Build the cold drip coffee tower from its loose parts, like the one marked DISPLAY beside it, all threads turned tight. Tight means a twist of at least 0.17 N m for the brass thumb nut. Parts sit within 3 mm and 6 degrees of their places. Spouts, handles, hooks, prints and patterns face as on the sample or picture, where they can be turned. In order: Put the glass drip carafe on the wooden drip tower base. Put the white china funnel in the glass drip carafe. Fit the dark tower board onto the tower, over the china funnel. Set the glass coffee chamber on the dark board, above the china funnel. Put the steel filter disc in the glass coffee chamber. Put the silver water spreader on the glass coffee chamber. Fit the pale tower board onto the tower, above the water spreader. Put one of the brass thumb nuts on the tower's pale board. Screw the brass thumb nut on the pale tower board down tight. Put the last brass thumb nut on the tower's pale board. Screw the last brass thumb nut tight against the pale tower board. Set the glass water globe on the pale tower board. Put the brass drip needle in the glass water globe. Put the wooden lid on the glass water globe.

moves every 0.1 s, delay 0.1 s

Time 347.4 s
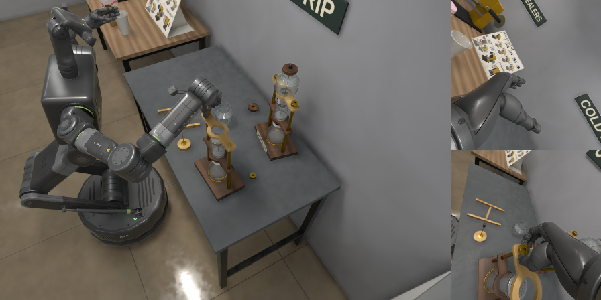C553 R483704448500600500519500598021t515530624i524566625m506566625r490540563l479539557e431682374 L362694605599488493492493401096t515512623i521394624m504394625r487393622l472396602e313774561

R500499500500554499500l501501498
R500499500501555500500r500500497l500500498e487482495
R500499500501556500500l500500498
R501499500500557500500
R501499500500558500500r500501498l500501498e506471525
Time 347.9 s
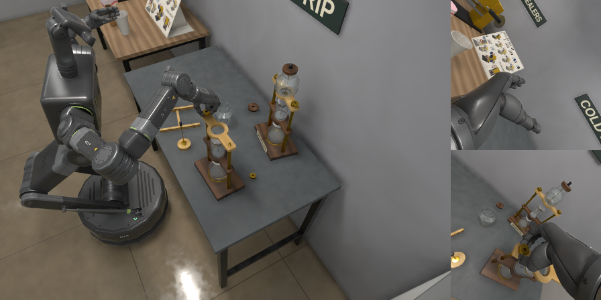C553 R482704448500600500590500544021t515530624i524565625m506565625r490540559l479539553e424675369 L362694605599488493492493401096t515512623i521394624m504394625r487393622l472396602e313774561

R501499499500559500500
R501499499500559500500e512469541
R501499499500559500500m500496499r500501499l500501499
R501499499500559500500e512475550
R501500499500558500500e508475554
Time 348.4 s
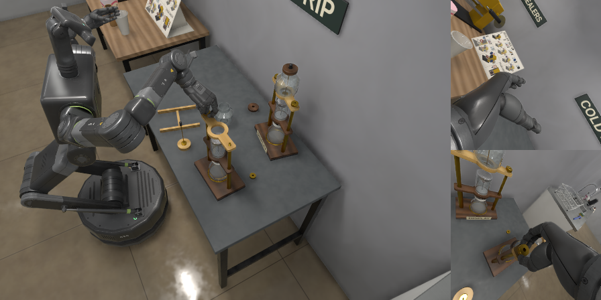C553 R482704448500600500585500447020t515529624i524564625m506564624r490541557l478541551e429661386 L362694605599488493492493401096t515512623i521394624m504394625r487393622l472396602e313774561

R501499499500552500500t501512497i499494499r500501499e502475551
R501499498500543500500t501511497i499495499m500497499e501483541
R501499498500530500500t501505499i500498500m500499500
R500499498500517500500t501500500i500501500m500500499r500499501
R500499498501507500500t501499500m500501500
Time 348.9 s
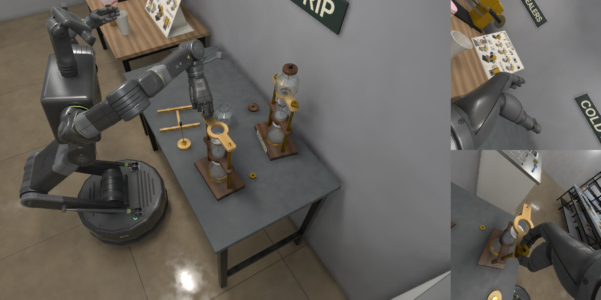C553 R483704448501600500527499404022t514527624i524564626m506564625r490542556l478541551e431652407 L362694605599488493492493401096t515512623i521394624m504394625r487393622l472396602e313774561

Rt501499500i500502500m500502500
Rt501499500i500503500m500503501
R500500500500500501500t501497500i500505500m500504500
Rm500504500
Ri500503500r500500501l500500501
